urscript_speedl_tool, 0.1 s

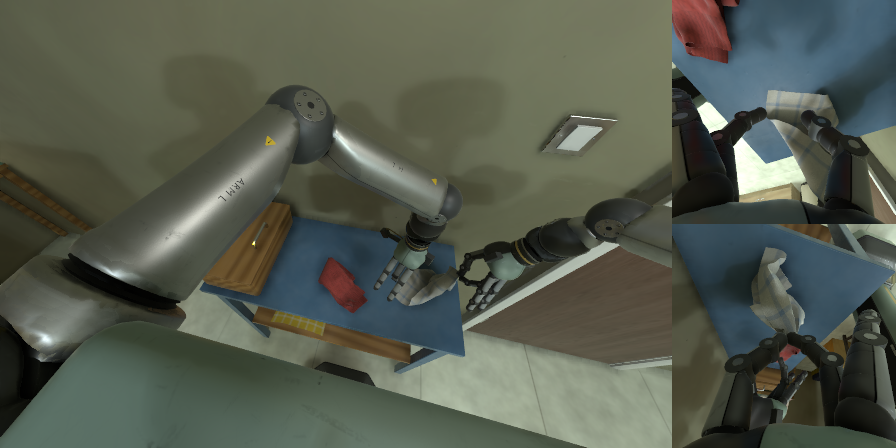R 350 571 274, -41 91 10, 8 15 -99, 0, tips 0 -4 145, 23 87 141, 0 10 147, -23 89 140. L 198 611 307, 0 100 -1, 69 1 73, 39, tips 0 29 145, 23 -101 131, 0 -28 147, -23 -101 130. Base. Camera 727, 0 79 62, 100 0 0

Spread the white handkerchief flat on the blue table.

speedl(in_tool([0.000, 0.000, 0.000, 0.00, 0.00, 0.00]), a=5) # right
rq_move(254) # right
set_thumb([0.000, 0.000, 0.000]) # right
set_index([0.000, 0.000, 0.000]) # right
set_middle([0.000, 0.000, 0.000]) # right
set_ring([0.000, 0.000, 0.000]) # right
speedl(in_tool([-0.072, 0.018, 0.168, 0.00, 0.00, 0.00]), a=5) # left
rq_move(182) # left
set_thumb([0.000, -0.021, -0.005]) # left
set_index([0.000, 0.009, 0.009]) # left
set_middle([0.000, 0.036, -0.010]) # left
set_ring([0.000, 0.011, -0.002]) # left
set_base([0.000, 0.000, 0.00])
